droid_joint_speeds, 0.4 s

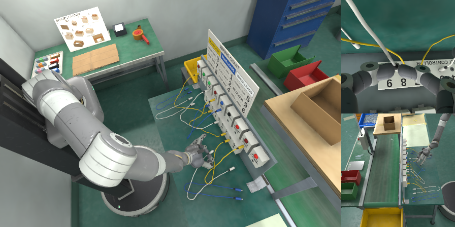R joints 74 80 22 105 -43 -34 -95, 526 -326 850, 73 1 -69, 10 99 12, 4, tips 0 -18 160, 30 96 176, 0 10 161, -30 94 177. Torso joints 988. Base. Camera 286 -576 1781, 17 53 -83, 87 -48 -13

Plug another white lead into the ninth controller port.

[-0.14, 0.18, 0.08, -0.37, 0.04, 0.06, 0.11, 1.00, 0.000, 0.002, -0.002, 0.000, -0.004, 0.003, 0.000, -0.003, -0.002, 0.000, 0.004, -0.001, 0.000, 0.000, 0.000, 0.000]
